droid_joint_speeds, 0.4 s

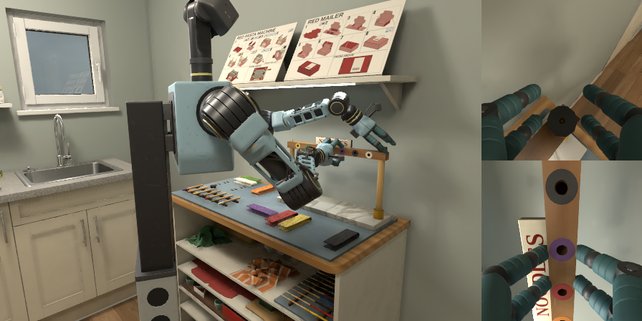R joints 42 -4 -66 75 -46 -34 -100, 600 185 1146, 87 50 1, 1 0 -100, 21, tips 19 -18 131, 19 19 131, -19 19 131, -19 -18 130. L joints 70 17 -59 75 42 -64 118, 698 34 1185, 70 -28 -66, -37 -93 0, 42, tips 19 29 131, 19 -29 131, -19 -29 131, -19 29 131. Torso joints 841. Base. Camera -85 -911 1368, 25 95 -20, 96 -26 -2

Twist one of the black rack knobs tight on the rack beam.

[0.00, -0.01, 0.00, 0.00, 0.00, 0.00, 0.00, 0.95, 0.000, 0.000, 0.000, 0.000, 0.000, 0.000, 0.000, 0.000, 0.000, 0.000, 0.000, 0.000, 0.11, -0.50, -0.08, -0.47, -0.63, -0.60, 0.93, 0.79, 0.000, -0.020, -0.003, 0.000, 0.029, -0.006, 0.000, 0.029, -0.005, 0.000, -0.032, -0.005, 0.000, 0.000, 0.000, 0.000]
